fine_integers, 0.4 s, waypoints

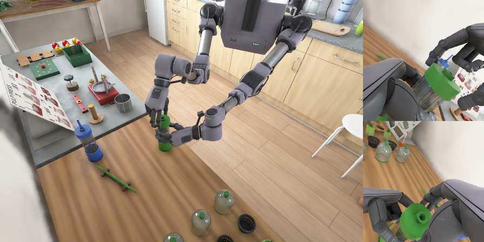R 679 -183 180, 1 0 -100, 99 10 1, 67, tips 15 6 124, 24 88 126, 5 87 126, -11 40 66, -27 37 59. L 677 -185 120, -18 -97 -18, -98 18 0, 40, tips 15 -20 124, 23 -74 125, 5 -75 125, -12 -43 56, -28 -40 51. Base. Camera 1183 151 762, -64 -31 -70, -43 90 0
67859,-18296,17985,21016,23273,100,6661,1488,601,12419,2421,8780,12567,500,8743,12551,-1130,4007,6594,-2702,3748,5921,67671,-18518,12016,11913,-14351,9921,3978,1513,-1959,12410,2289,-7363,12513,500,-7510,12539,-1177,-4280,5583,-2774,-4015,5112,0,0,0

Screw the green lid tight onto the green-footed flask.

67982,-18128,18004,8735,30212,156,5950,1487,1104,12419,2421,8480,12567,500,8343,12551,-1134,4006,6605,-2709,3751,5865,67692,-18521,12035,11913,-14339,9918,2475,1613,-3058,12209,2389,-6912,12470,400,-6960,12389,-1168,-4283,5578,-2755,-4026,5114,9,12,0
